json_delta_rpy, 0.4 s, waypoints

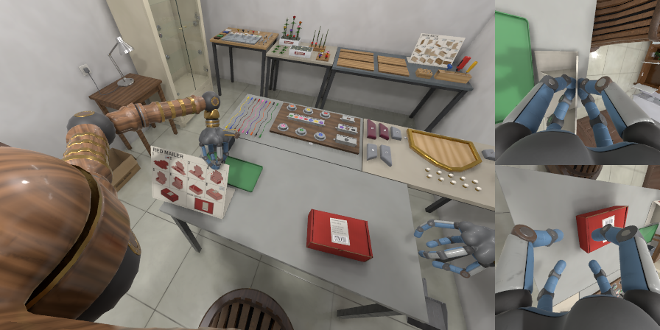R 536 -497 219, -7 50 -86, 72 62 31, 80, tips 0 -50 179, 49 0 179, 0 50 179, -50 0 179. L 585 369 251, -46 -21 -86, -49 -74 45, 2, tips 0 10 178, 12 -1 177, 2 -12 178, -10 0 178. Base. Camera 109 27 932, 60 23 -77, 36 -93 0

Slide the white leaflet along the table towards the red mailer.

{"right": {"position": {"x": 0.0, "y": -0.6, "z": -0.3}, "thumb": {"thumb_x": 0.0, "thumb_y": -0.4, "thumb_z": 0.0}, "index": {"index_x": 0.1, "index_y": 0.0, "index_z": -0.1}, "middle": {"middle_x": 0.0, "middle_y": 0.1, "middle_z": -0.1}, "ring": {"ring_x": 0.4, "ring_y": 0.1, "ring_z": -0.1}}, "left": {"position": {"x": -19.6, "y": -151.9, "z": 0.9}, "rotation": {"roll": 0.0, "pitch": -0.1, "yaw": -4.2}, "grip": 0.00, "thumb": {"thumb_x": 0.0, "thumb_y": -22.5, "thumb_z": -15.4}, "index": {"index_x": -29.0, "index_y": 3.0, "index_z": -21.0}, "middle": {"middle_x": -4.1, "middle_y": 31.0, "middle_z": -22.0}, "ring": {"ring_x": 32.7, "ring_y": 0.5, "ring_z": -25.1}}, "base": {"forward": 0.1, "left": 0.0, "turn_left": 0.0}}
